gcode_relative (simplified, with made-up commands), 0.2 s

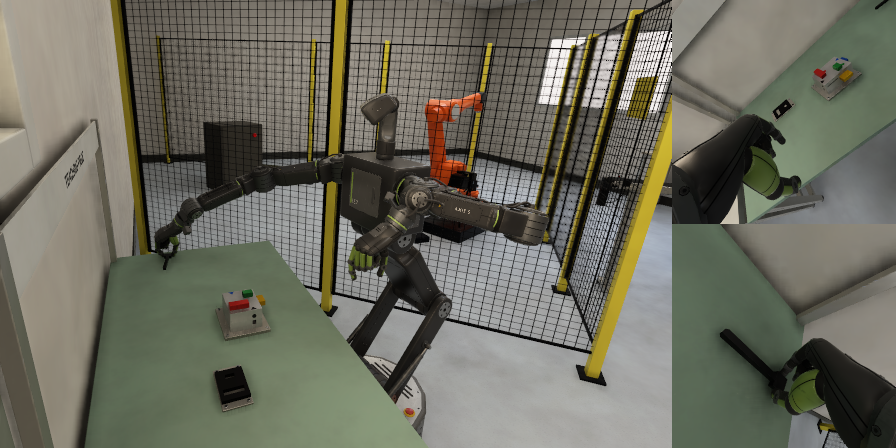R 655 -491 16, -8 -25 -96, 95 -30 0, 10, tips 16 29 124, 15 64 125, 6 44 72, -10 40 64, -22 39 58. L 356 349 233, -1 -1 -100, -97 26 1, 36, tips 15 -12 124, 15 -82 126, 7 -43 74, -10 -40 66, -22 -39 60. Base. Camera 952 1038 680, -55 -77 -33, -82 56 5

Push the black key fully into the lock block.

T1 G91 G1 X0.0 Y0.0 Z0.0 A0.0 B0.0 C0.0 S0.0
T1 M100 (thumb) 0.6 5.3 -4.1
T1 M100 (index) 1.1 -5.3 -4.1
T1 M100 (middle) 0.1 0.1 -1.6
T1 M100 (ring) 0.0 0.0 -1.7
T2 G91 G1 X0.0 Y0.0 Z0.0 A0.0 B0.0 C0.0 S36.0
